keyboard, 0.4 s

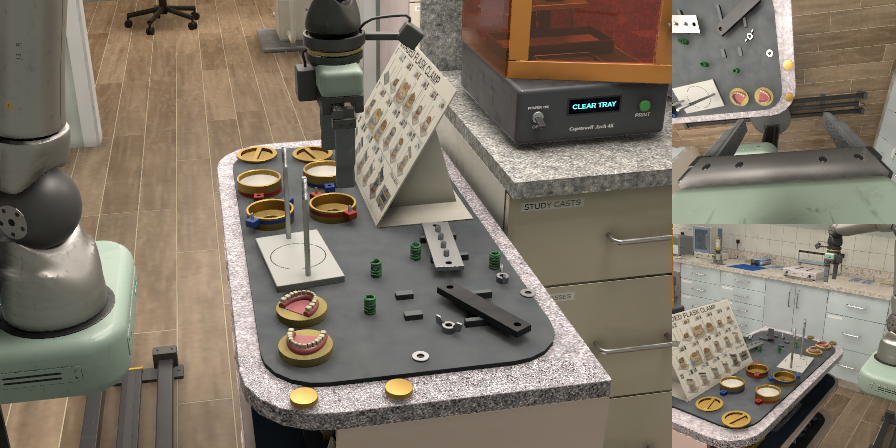R -9 403 1005, 0 100 0, 15 0 -99, 110. Base. Camera 741, -1 44 90, 100 3 0

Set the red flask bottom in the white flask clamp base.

B 0 99 0.0
